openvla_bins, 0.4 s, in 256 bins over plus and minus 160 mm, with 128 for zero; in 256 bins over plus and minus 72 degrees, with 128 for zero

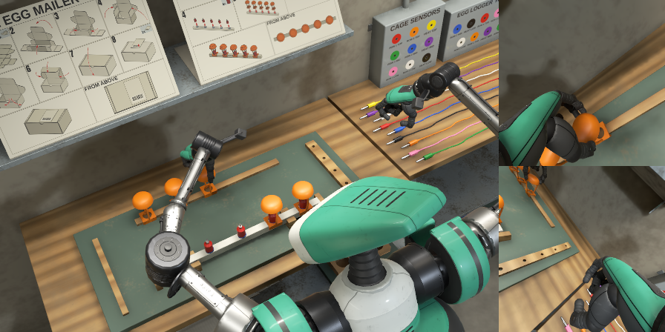R 403 -118 1646, 7 70 71, -79 -39 46, 18, tips 17 24 107, 17 70 108, 6 44 74, -10 40 66, -21 39 59. L -124 16 1681, 8 70 71, 46 60 -65, 49, tips 15 -14 124, 24 -78 125, 6 -79 125, -10 -40 65, -21 -39 59. Base. Camera 1306, -9 -70 -71

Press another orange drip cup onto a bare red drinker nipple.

128 128 128 128 128 128 48 128 128 128 128 128 128 128 128 128 128 128 128 128 128 128 127 121 120 128 128 128 79 130 113 123 127 137 126 128 137 125 128 128 126 128 128 126 128 128 128
